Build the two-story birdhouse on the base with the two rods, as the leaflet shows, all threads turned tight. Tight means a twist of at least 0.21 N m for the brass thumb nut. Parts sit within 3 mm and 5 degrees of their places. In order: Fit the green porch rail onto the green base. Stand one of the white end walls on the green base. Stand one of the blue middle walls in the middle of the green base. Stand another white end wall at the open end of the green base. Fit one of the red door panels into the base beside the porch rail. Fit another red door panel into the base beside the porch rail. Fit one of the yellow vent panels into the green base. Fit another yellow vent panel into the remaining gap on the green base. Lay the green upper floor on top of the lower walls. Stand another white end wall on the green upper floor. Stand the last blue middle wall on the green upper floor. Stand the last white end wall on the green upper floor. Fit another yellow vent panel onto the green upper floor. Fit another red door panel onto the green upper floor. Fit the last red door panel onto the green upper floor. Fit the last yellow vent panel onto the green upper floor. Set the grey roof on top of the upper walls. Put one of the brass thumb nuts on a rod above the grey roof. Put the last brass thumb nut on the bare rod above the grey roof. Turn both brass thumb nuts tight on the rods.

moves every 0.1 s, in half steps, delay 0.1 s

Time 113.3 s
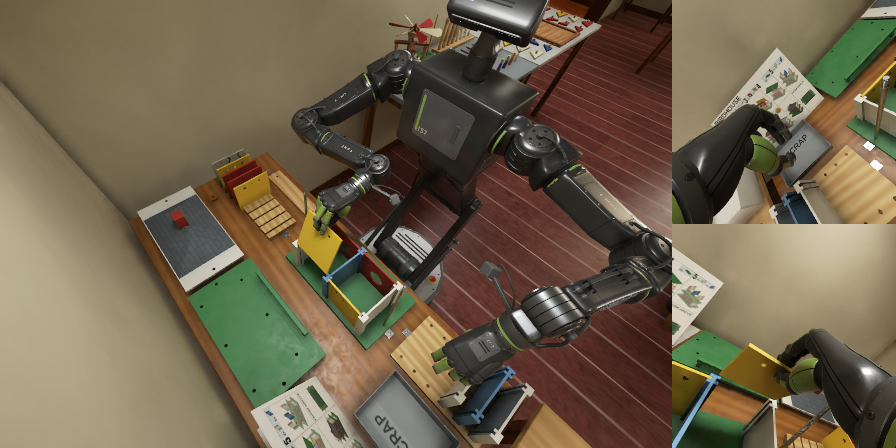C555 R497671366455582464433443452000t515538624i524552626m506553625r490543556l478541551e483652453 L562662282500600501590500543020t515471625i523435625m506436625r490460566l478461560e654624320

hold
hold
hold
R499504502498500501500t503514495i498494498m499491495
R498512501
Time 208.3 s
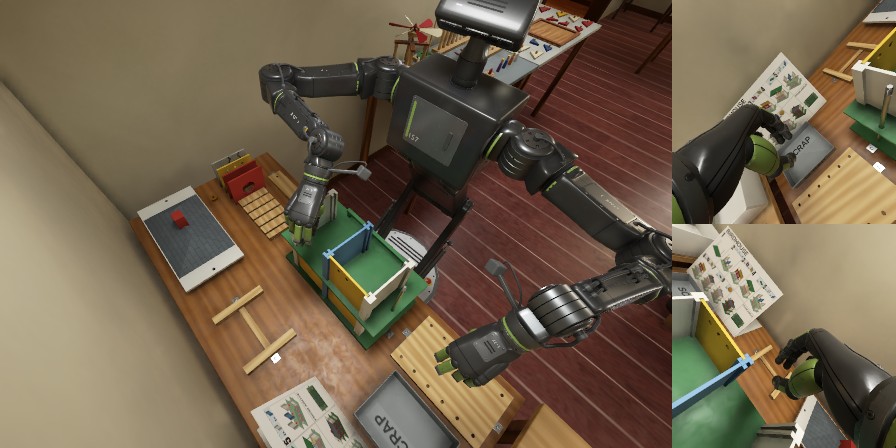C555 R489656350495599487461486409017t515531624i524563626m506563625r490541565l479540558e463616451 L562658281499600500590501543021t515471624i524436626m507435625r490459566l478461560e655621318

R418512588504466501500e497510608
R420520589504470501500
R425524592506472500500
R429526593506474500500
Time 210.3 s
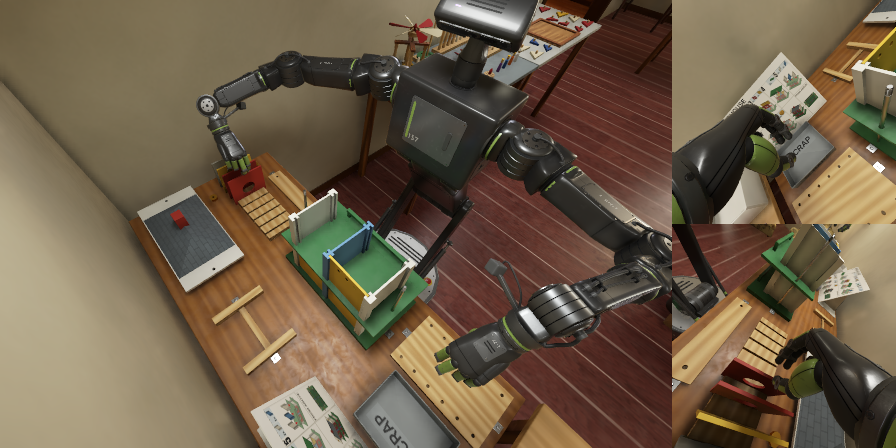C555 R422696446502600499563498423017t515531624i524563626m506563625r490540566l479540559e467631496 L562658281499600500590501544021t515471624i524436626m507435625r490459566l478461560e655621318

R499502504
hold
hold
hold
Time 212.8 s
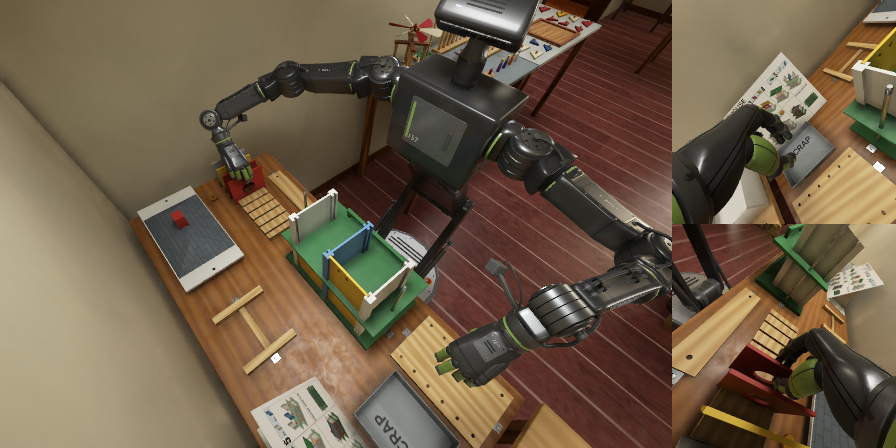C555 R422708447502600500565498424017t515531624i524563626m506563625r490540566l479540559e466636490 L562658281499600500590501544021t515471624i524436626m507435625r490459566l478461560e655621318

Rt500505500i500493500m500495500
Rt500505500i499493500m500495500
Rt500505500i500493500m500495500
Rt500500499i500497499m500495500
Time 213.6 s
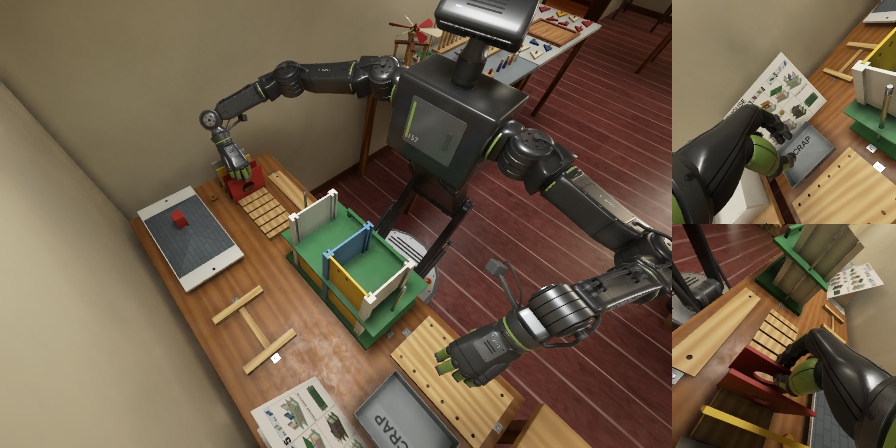C555 R422708447502600500565499424003t515536624i524553626m506554625r490540566l479540559e466636490 L562658281499600500590501544021t515471624i524436626m507435625r490459566l478461560e655621318

Rm500494497r500500497
Rt502515495r500500497l501501498
Ri497490497r500500497l501501498
hold
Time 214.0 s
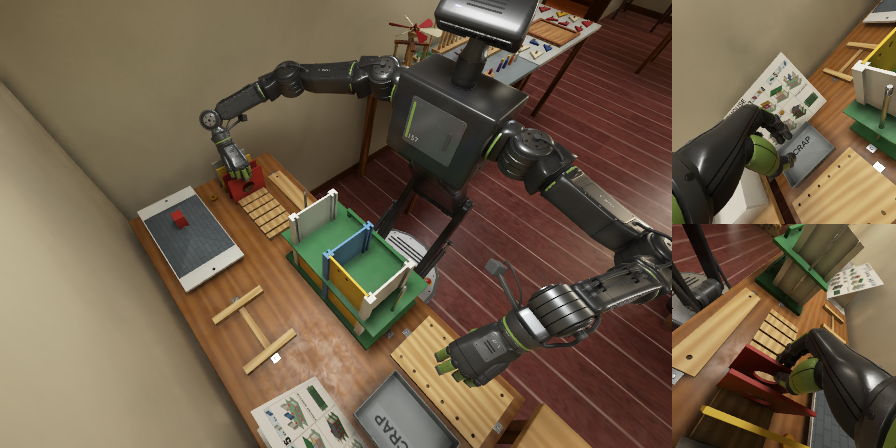C555 R422708447502600500565498424001t515538624i525553626m506554625r490540561l479540555e466636490 L562658281499600500590501544021t515471624i524436626m507435625r490459566l478461560e655621318

Rr500500497l500500498
R501490502
R502476501
R502458501m499495498r500501498l500501498
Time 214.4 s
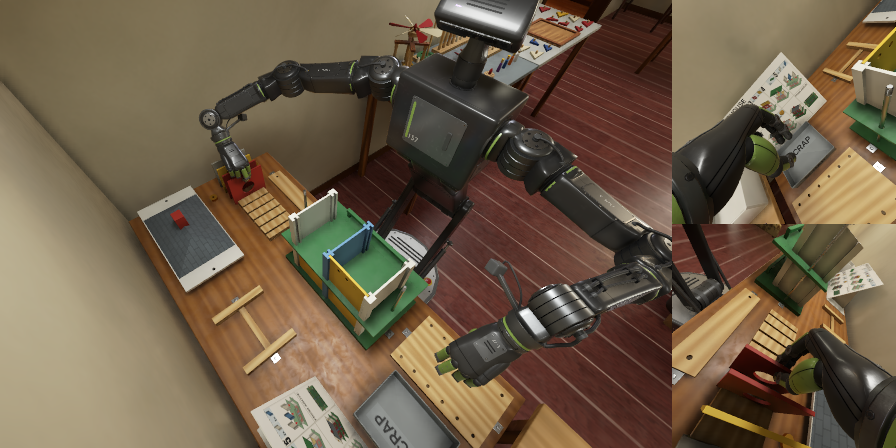C555 R422707447502600500565499424001t515537625i525553626m506554625r490540559l479540553e466636491 L562658281499600500590501544021t515471624i524436626m507435625r490459566l478461560e655621318

R503446503
R504444501
R506452498500502500500m500494497r499501499
R517452485501508502500
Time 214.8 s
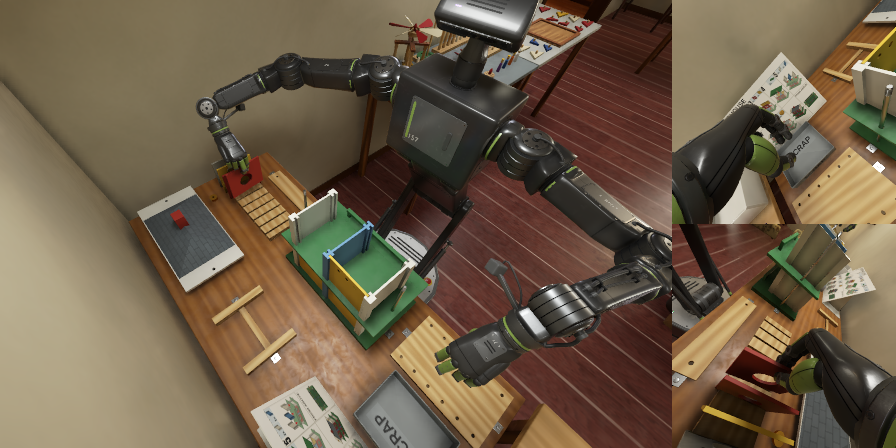C555 R422696447502600500565499424001t515537625i525552626m506555625r491541557l479541551e467632494 L562658281499600500590501544021t515471624i524436626m507435625r490459566l478461560e655621318

R531444467503514503500e512470536
R545434451503520503500r500502499e515466540
R556426440505526503500
R563422434507530504500
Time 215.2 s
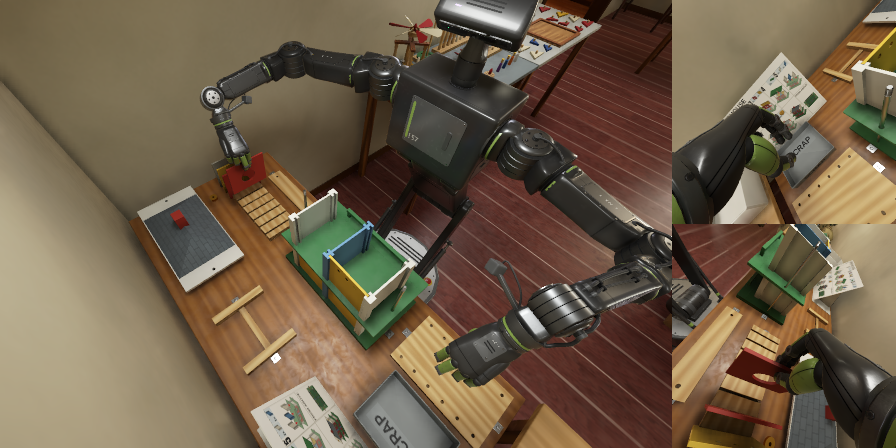C555 R429684439500600502555502417001t515537625i525552626m507555625r490542556l478542551e470626502 L562658281499600500590501544021t515471624i524436626m507435625r490459566l478461560e655621318

R567420431507530504500
R567422433507530504500
R567424433507532504500
R569424432507534502500
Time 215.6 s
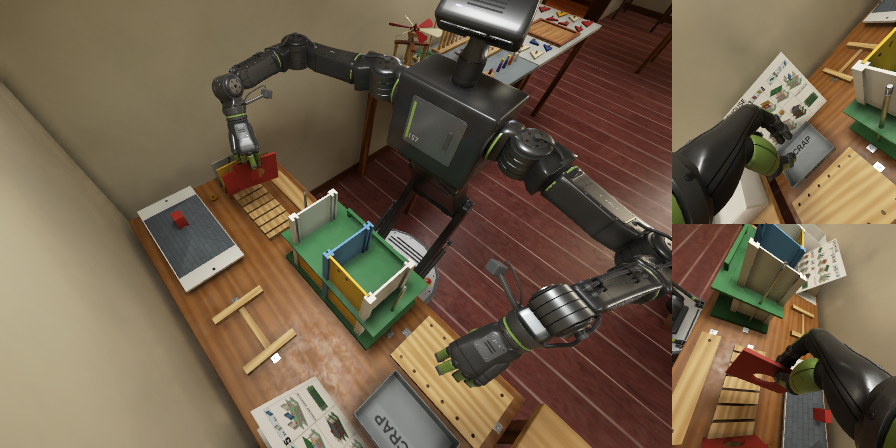C555 R443667424497600509535510407001t515537625i525552626m507555625r490543556l478542551e471622506 L562658281499600500590501544021t515471624i524436626m507435625r490459566l478461560e655621318

R570424436509534502500
R573426439511534503500e480474454
R575428441513536503500e476464442
R578432442513538503500
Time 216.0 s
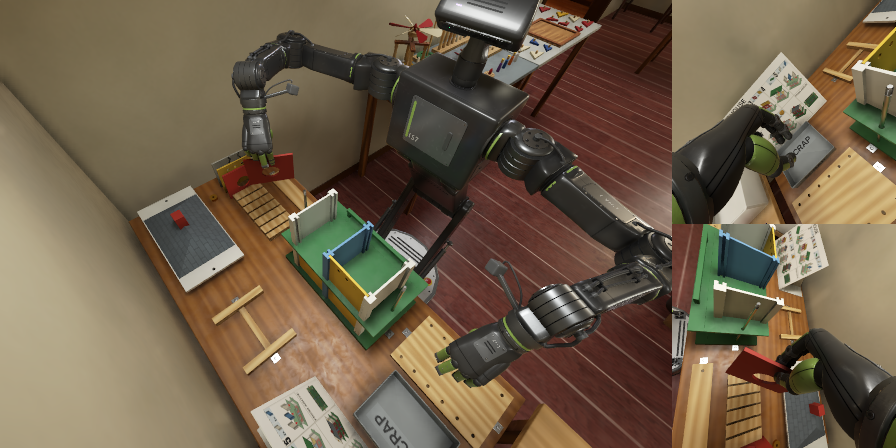C555 R458651410497598517510518402001t515537625i525552626m507555625r490543556l478542551e468618499 L562658281499600500590501544021t515471624i524436626m507435625r490459566l478461560e655621318

R579434440513540503500
R580438435513540501500
R581446431512540499500t503516494i497491496e490444391
R580454427512540497500e501440386
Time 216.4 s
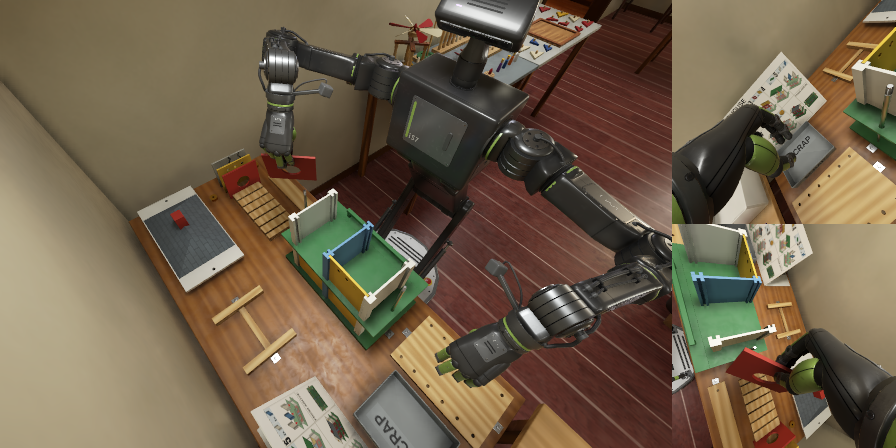C555 R475638397502596527482527406001t515537625i525552626m507555625r490543556l478542551e463608481 L562658281499600500590501544021t515471624i524436626m507435625r490459566l478461560e655621318

R583464424510540497500
R584474420508538498500
R584482418505534497500
R584488418505532497500
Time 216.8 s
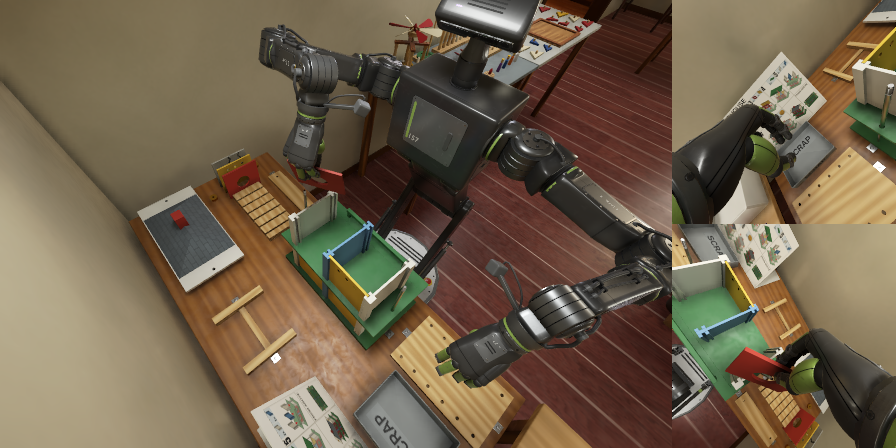C555 R491631381511594532459534415001t515538624i525553626m507555625r490543556l478542551e465596456 L562658281499600500590501544021t515471624i524436626m507435625r490459566l478461560e655621318

R584494418505530497500e551468389
R584498418503528497500e561472395
R584502418503528495500e567482400
R581506423503526495500e571488407
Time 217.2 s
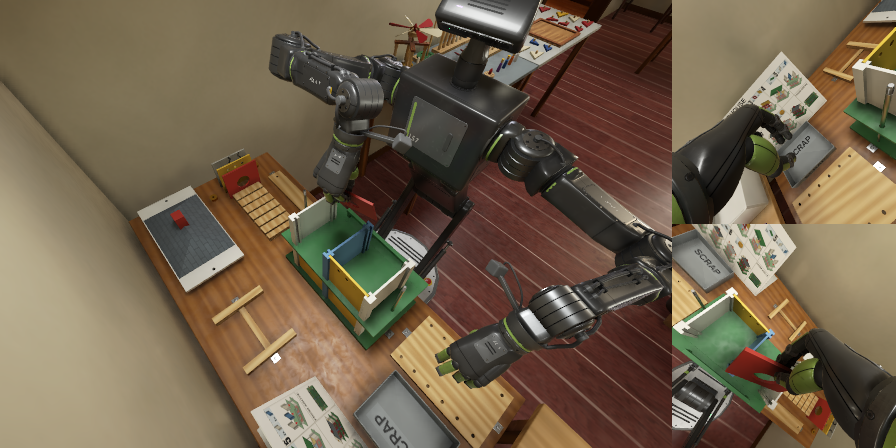C555 R512630360521592533440539430001t515538624i525553626m507555625r490543556l478542551e476589431 L562658281499600500590501544021t515471624i524436626m507435625r490459566l478461560e655621318

R571506432501522498500e568496420
R558508445501518498500e558502437
R542508462501514498500e546502455
R527506476499508498500t504515495e535492474
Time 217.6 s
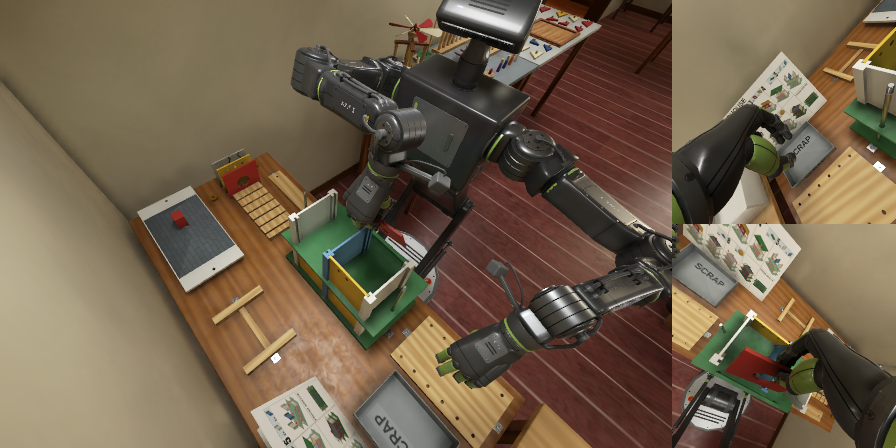C555 R527632345528591531431542441001t515538624i525553626m507555625r490543556l478542551e490588414 L563658281499600500590501544021t515471624i524436626m507435625r490459566l478461560e655621318

R514504490e524488488
R506500498498502501500e513492495
R502500501e509498494
Re505500495
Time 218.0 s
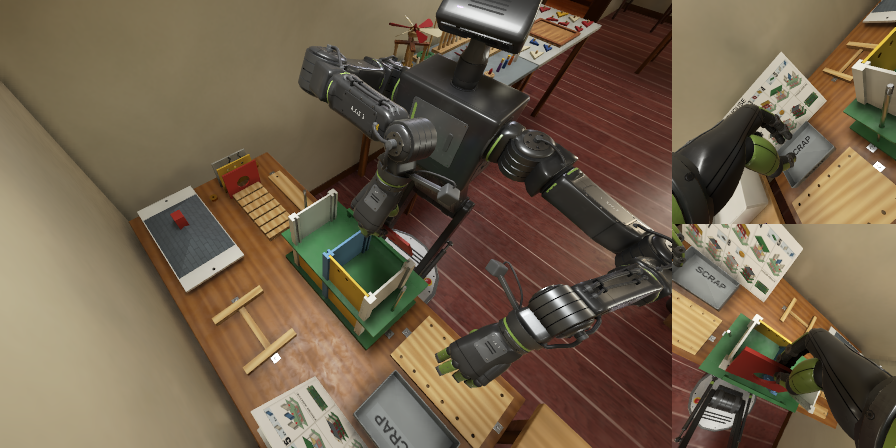C555 R530633343529591530429542443001t515538624i525553626m507555625r490543556l478542551e495586411 L562658281499600500590501544021t515471624i524436626m507435625r490459566l478461560e655621318

R501498502
hold
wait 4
R498498507
hold
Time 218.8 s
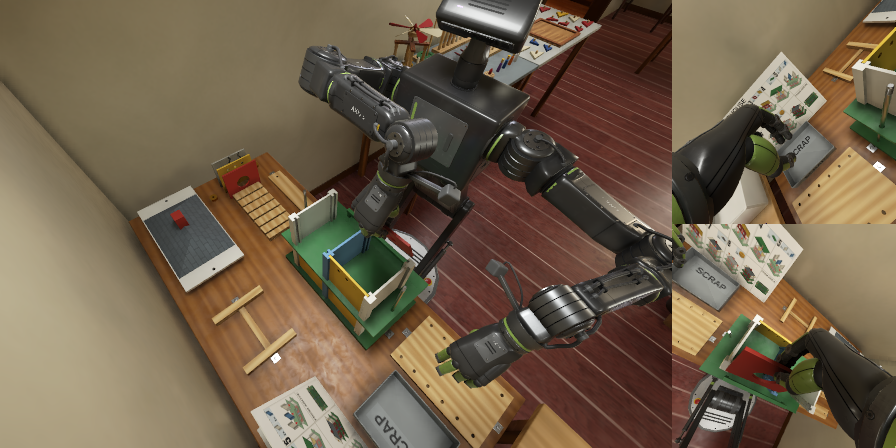C555 R530633342529591530429541443001t515538624i525553626m507555625r490543556l478542551e495586410 L562658281499600500590501544021t515471624i524436626m507435625r490459566l478461560e655621318

hold
hold
R502506506502504501500
R502514508505508505500
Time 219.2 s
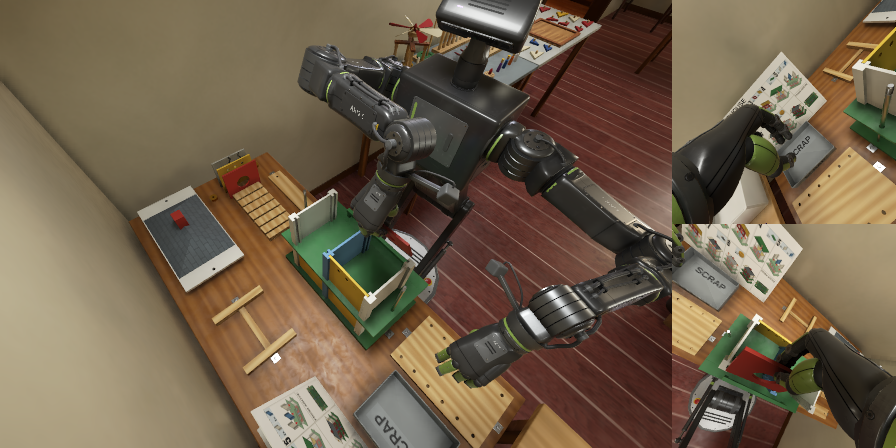C555 R530633343529591530429541443001t515538624i525553626m507555625r490543556l478542551e495586411 L562658281499600500590501544021t515471624i524436626m507435625r490459566l478461560e655621318

R503516510505508505500
R502510508503506503500
R502506506502502501500
hold
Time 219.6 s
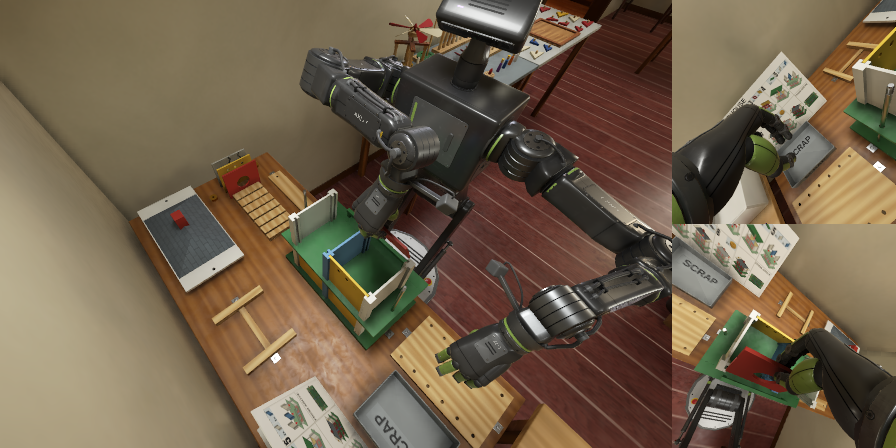C555 R530637344528591531425541449001t515538624i525553626m507555625r490543556l478542551e496587410 L562658281499600500590501544021t515471624i524436626m507435625r490459566l478461560e655621318

hold
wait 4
R503502503
R505508505501502502500
R503512505
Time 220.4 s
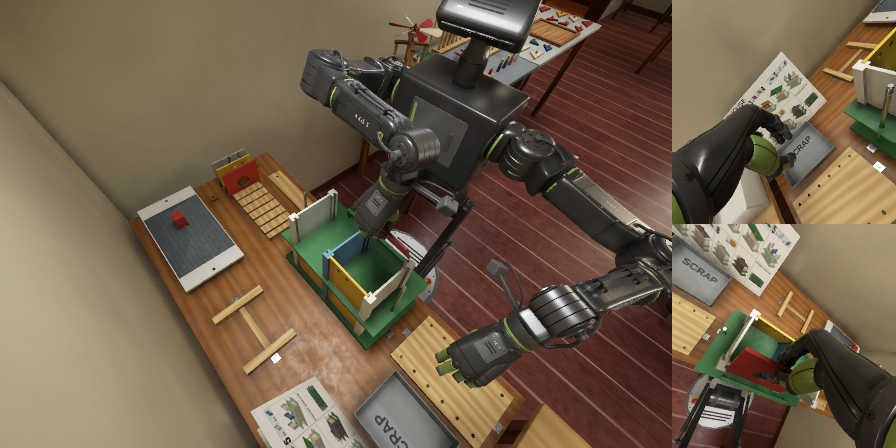C555 R531638344528591532425541449001t515538624i525553626m507555625r490543556l478542551e496587409 L562658281499600500590501544021t515471624i524436626m507435625r490459566l478461560e655621318

R501510504501502502500
R496506501501504502500
R496502499502506501500
R501500498
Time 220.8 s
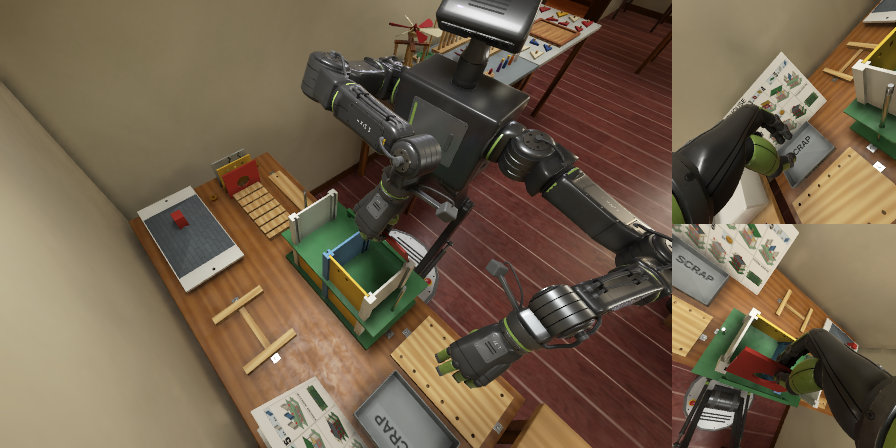C555 R531640344527591532423540451001t515538624i525553626m507555625r490543556l478542551e496588408 L562658281499600500590501544021t515471624i524436626m507435625r490459566l478461560e655621318

R505500497500502500500
R504500501498502499500
R500500506495502497500
R496500509493500496500t504516494m499493496
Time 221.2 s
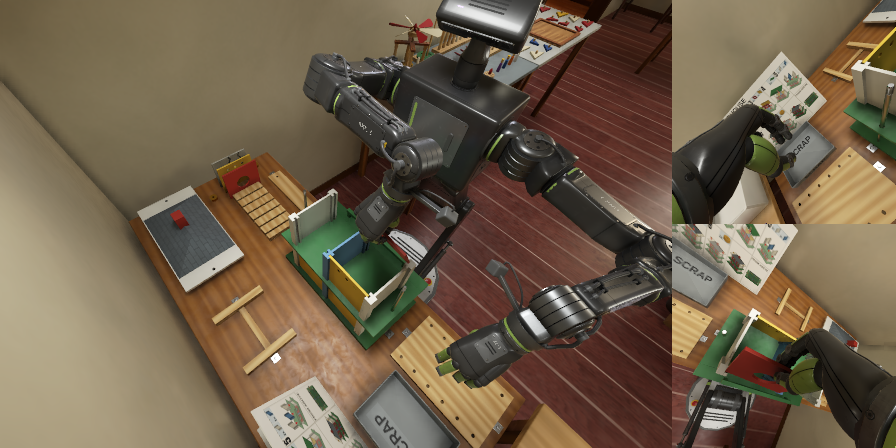C555 R531641343528591532422541453001t515538624i525553626m507555625r490543556l478542551e497588407 L562658281499600500590501544021t515471624i524436626m507435625r490459566l478461560e655621318

R494502510493498496500
R494502508493496496500
R496500507494494500500
R503496510491496506500
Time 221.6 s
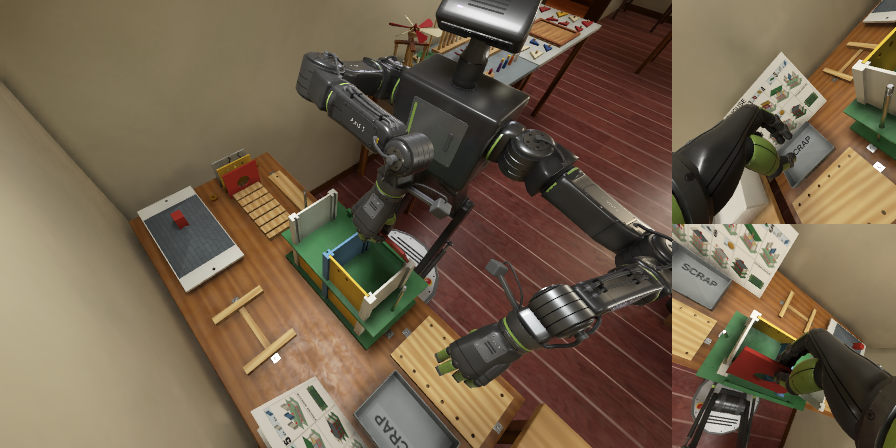C555 R530641344531591527424540449001t515538624i525553626m506555625r490543556l478542551e493589410 L562658281499600500590501543021t515471624i524436626m507435625r490459566l478461560e655621318

R510492514488498511500
R507492513
hold
hold
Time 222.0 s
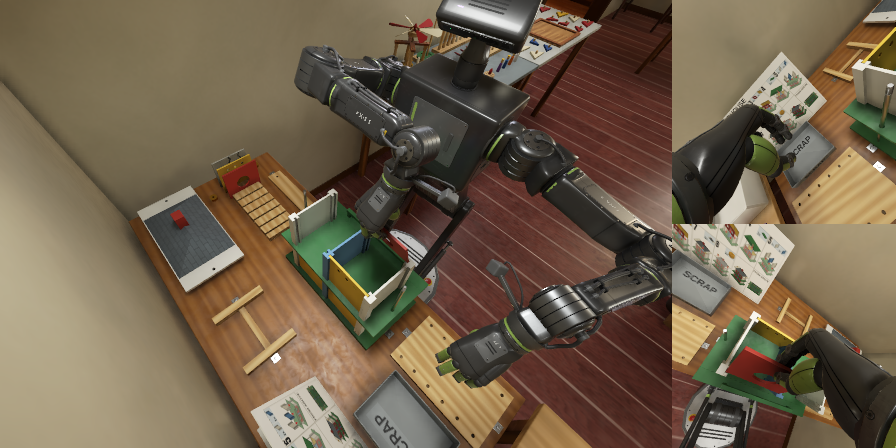C555 R531641345525594522423533446001t515538624i525553626m506555625r490543556l478542551e493587412 L563658281499600500590501544021t515471624i524436626m507435625r490459566l478461560e655621318

R499498502500500500500
hold
hold
R509496512494500508500e509482504
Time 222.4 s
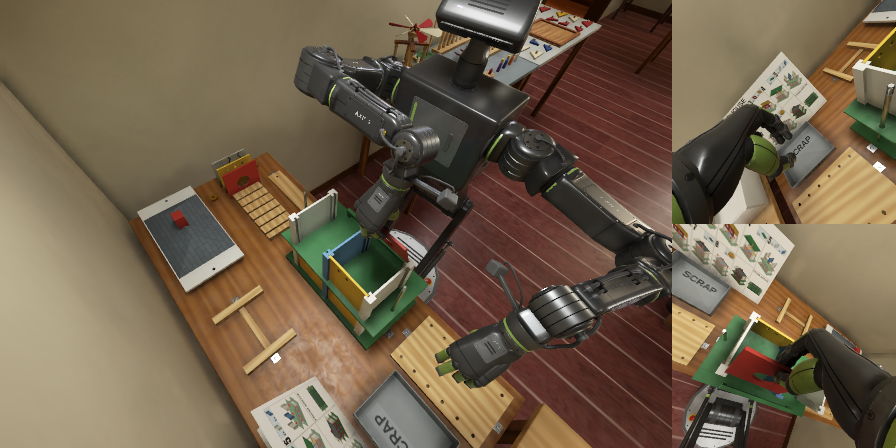C555 R531641345525594522423533446001t515538624i525553626m506555625r490543556l478542551e492587412 L562658281499600500590501544021t515471624i524436626m507435625r490459566l478461560e655621318

R518494520488500516500e514472507
R523492525483500521500
R523494525481500524500
R523498523483500521500e515488494
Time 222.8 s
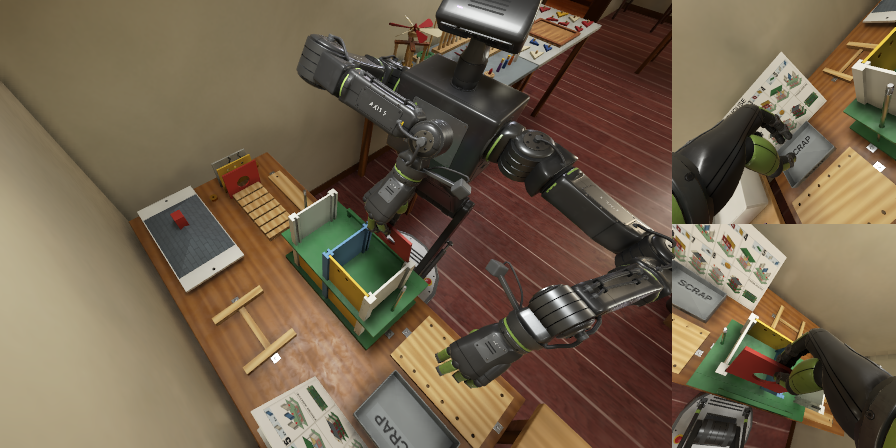C555 R534640348513598513420518443001t515538624i525553626m506555625r490543556l478542551e495582414 L562658281499600500590501544021t515471624i524436626m507435625r490459566l478461560e655622318

R520504522486502516500e509506487
R517514518487502514500e510508485
R517528516489500513500
R511546512
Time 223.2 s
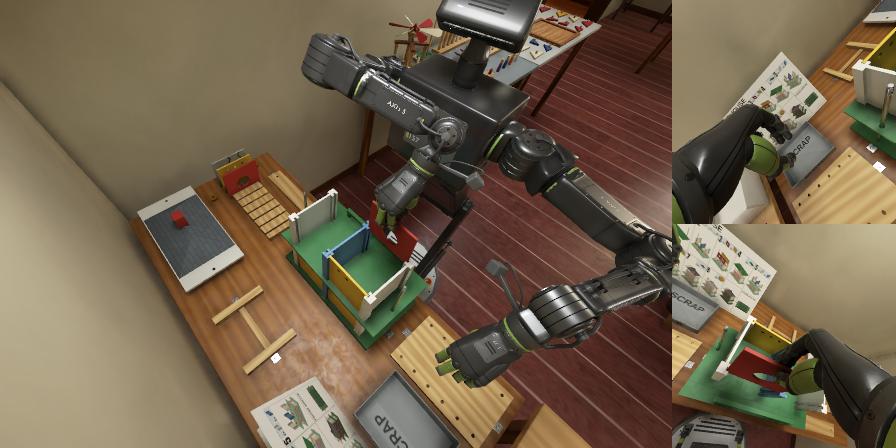C555 R538643351500600502418502443001t515538624i525553626m506555625r490543556l478542551e497581412 L562658281499600500590501544021t515471624i524436626m507435625r490459566l478461560e654621318

R504564507499500502500e493556473
R499572504e483584467
R497572503e487580473
R499566502e490576478
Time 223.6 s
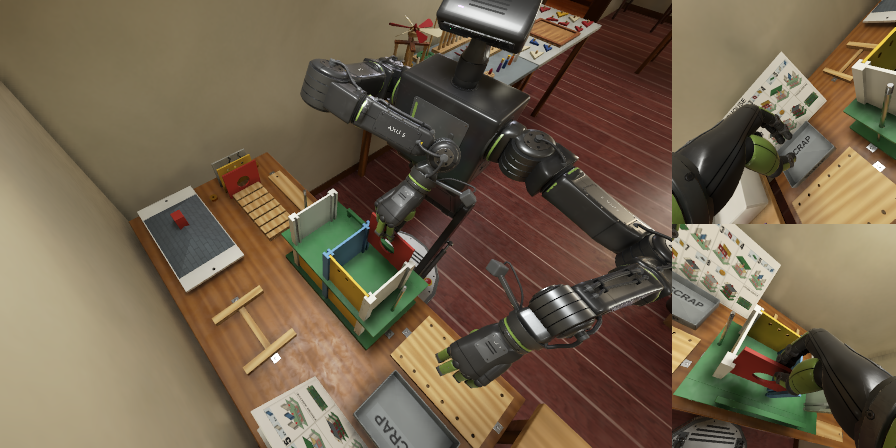C555 R539657352498600500418499443001t515538624i525552626m506555625r490543556l478542551e496591407 L562658281499600500590501544021t515471624i524436626m507435625r490459566l478461560e654621318

R499560504e493582481
R499546502e496568486
R499530502e500542492
R499514502
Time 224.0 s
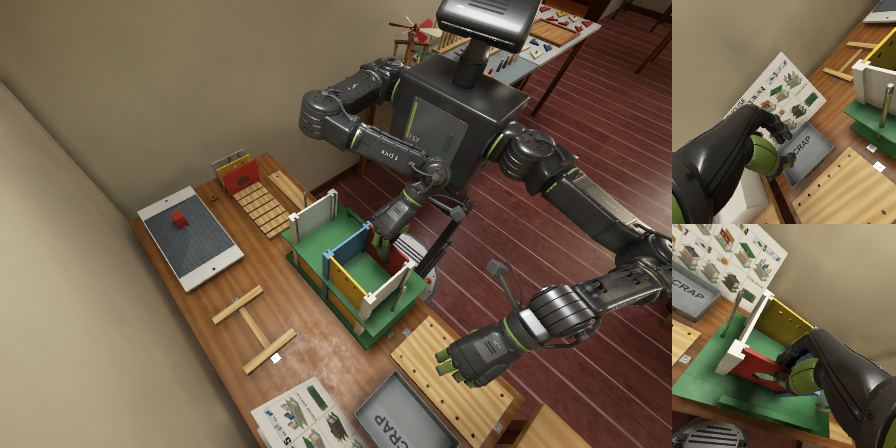C555 R539668352498600501418499443001t515537624i525552626m506554625r490543556l478542551e493607404 L562658281499600500590501544021t515471624i524436626m507435625r490459566l478461560e654621318

R499506502
hold
R499500502
hold
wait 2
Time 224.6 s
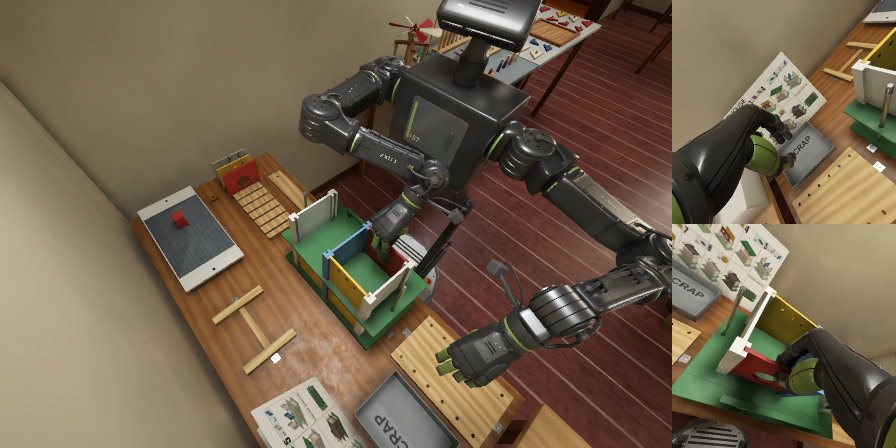C555 R539670352498600500418499443001t515537624i525552626m506554625r490543556l478542551e493610403 L562658281499600500590501544021t515471624i524436626m507435625r490459566l478461560e655621318

Rt503514495i497492497m500495498
R501496502t501506498i499497499m500498499
Rt500499500i500501500m500501500
R501492504t500497500i500503500m500503500
R501478504t500496500i500505500m500505500
R499464504t500493500i500511500m500507500r500498504l500500502
R499458502t500496500i500508500r500499504l500499503
